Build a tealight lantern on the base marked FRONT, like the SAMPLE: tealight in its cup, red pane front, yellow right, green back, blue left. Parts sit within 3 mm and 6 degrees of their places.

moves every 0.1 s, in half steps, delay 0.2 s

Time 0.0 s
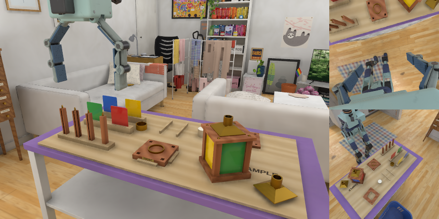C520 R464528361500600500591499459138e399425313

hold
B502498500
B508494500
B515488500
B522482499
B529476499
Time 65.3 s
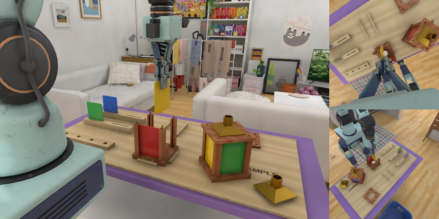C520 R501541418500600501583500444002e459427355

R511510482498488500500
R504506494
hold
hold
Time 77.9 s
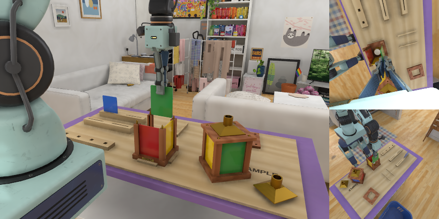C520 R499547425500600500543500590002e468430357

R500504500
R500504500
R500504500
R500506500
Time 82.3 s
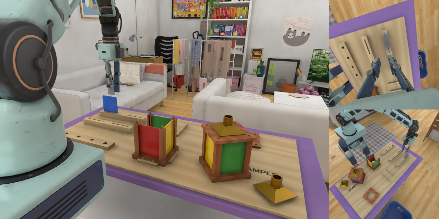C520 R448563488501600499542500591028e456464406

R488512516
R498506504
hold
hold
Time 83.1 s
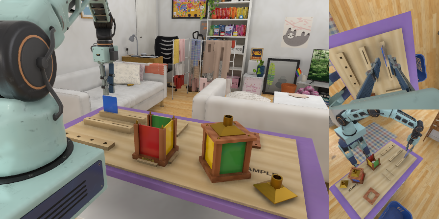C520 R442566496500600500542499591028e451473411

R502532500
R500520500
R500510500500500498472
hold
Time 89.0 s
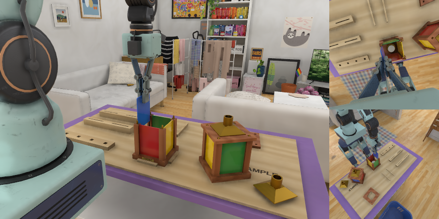C520 R486553419500600500591500458002e457427358

R500554500
R500550500
R500540500
R500526500
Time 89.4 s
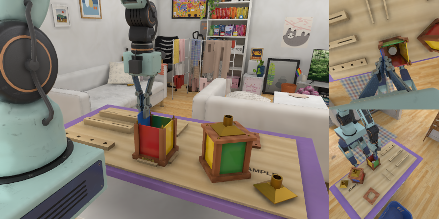C520 R486566420500600500591500459002e460431366

R500514500500500500516
R500506500
hold
hold
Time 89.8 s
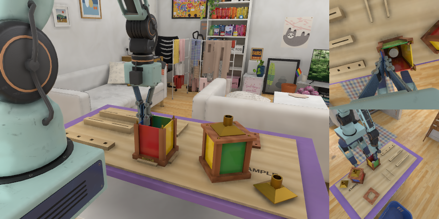C520 R486572420500600500591500459006e462433370

hold
hold
R502464500
R506430502500500500540
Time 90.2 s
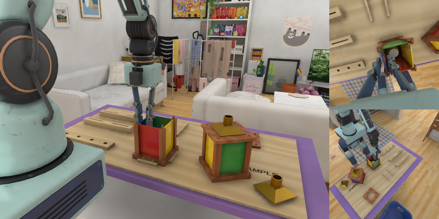C520 R486572420500600500591500459022e462434370

R524422505500500500540
R546438511500498500540
R569466520500496500540
R589492525500496500540
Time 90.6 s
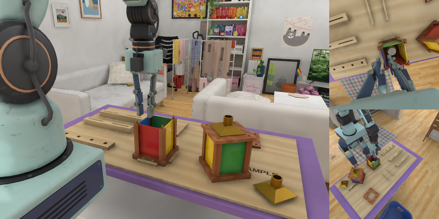C520 R488561420500600501591500458030e460430363

R597514525498498500540
R601526525500498500540
R599534527500496500540
R597538525500496498536
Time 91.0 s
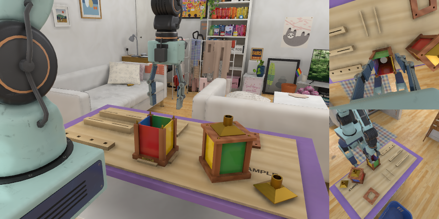C520 R506557424500600500592500461084e467433367

R595542525502496498500
R595542525502496498500
R595544525
R595544527500496498500
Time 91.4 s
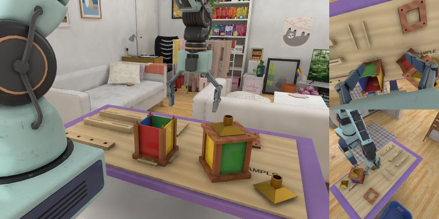C520 R527565430500600500593500463135e481444377

R597544527
R595542525502496498500
R593542525502496498500
R593542525502496498500
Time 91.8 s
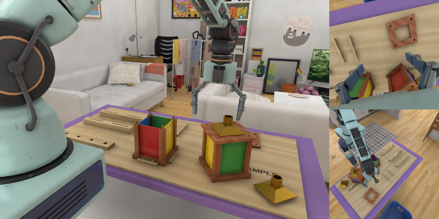C520 R548575435499600499594500466135e495459384

R583542523
R569538518502498496500
R544528513
R520518507
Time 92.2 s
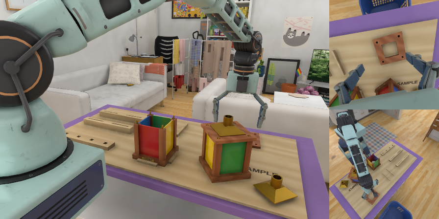C520 R566583439499600499595500468135e507480387

hold
hold
R500500502500500500500
hold
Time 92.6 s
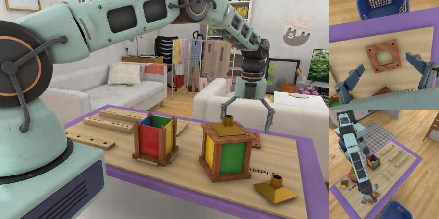C520 R574588441501600500595499469135e510489388

hold
R500518498
R500534496
R500536496
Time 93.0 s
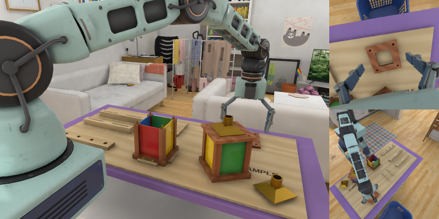C520 R574588441501600500595499469135e510489388

R500526500
R500516500
R500510500
hold
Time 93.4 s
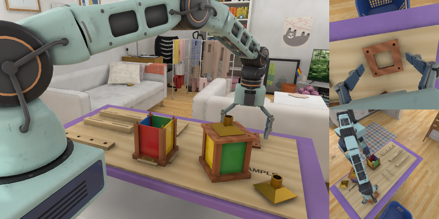C520 R574595441500600500595500469135e511493389

hold
hold
R500500500500500500460
R500500500500500500460
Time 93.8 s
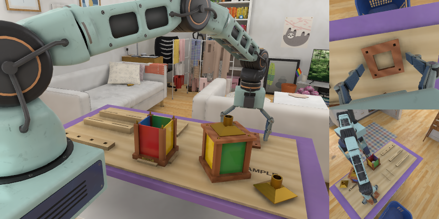C520 R574596441501600500595499469135e511493389

R500500500500500500460
R500500500500500500460
R500500500500500500460
R500500500500500500490
